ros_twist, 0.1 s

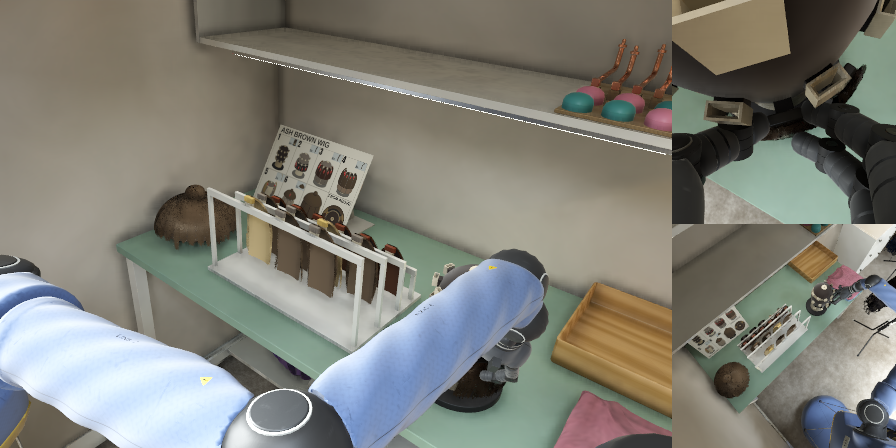R 326 -1015 136, 52 4 -85, -14 -98 -13, 21, tips 0 -23 176, 15 23 179, -15 18 177. Base. Camera -482 -799 850, 88 9 -47, 12 -99 5

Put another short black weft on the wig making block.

twist: {linear: {x: 0.000, y: 0.000, z: 0.000}, angular: {x: 0.00, y: 0.00, z: 0.00}}
gripper: {position: 0.023}
thumb: {thumb_x: 0.000, thumb_y: -0.020, thumb_z: 0.000}
index: {index_x: 0.000, index_y: 0.017, index_z: 0.001}
middle: {middle_x: 0.000, middle_y: 0.021, middle_z: -0.004}
cmd_vel: {linear: {x: 0.000, y: 0.000}, angular: {z: 0.00}}
